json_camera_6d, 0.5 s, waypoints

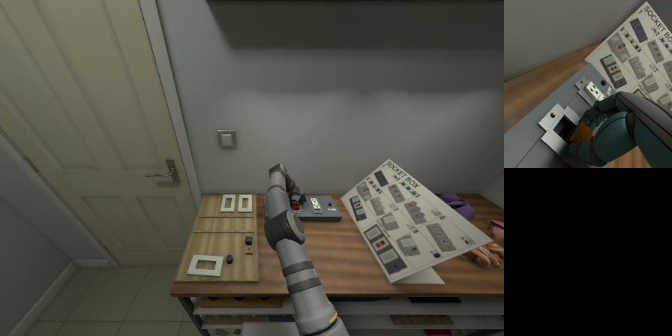R 216 170 833, 0 82 57, 100 2 -2, 24, tips 13 21 104, 20 57 105, 5 57 105. Base. Camera 677, 0 -82 -57
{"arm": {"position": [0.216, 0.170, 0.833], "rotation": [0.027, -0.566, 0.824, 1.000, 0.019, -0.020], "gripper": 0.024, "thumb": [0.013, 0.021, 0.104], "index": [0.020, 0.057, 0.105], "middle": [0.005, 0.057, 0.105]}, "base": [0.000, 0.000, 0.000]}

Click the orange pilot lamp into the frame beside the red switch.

{"arm": {"position": [0.215, 0.178, 0.838], "rotation": [0.028, -0.563, 0.826, 1.000, 0.021, -0.019], "gripper": 0.009, "thumb": [0.017, 0.054, 0.090], "index": [0.018, 0.038, 0.099], "middle": [0.004, 0.041, 0.098]}, "base": [0.000, 0.000, 0.000]}
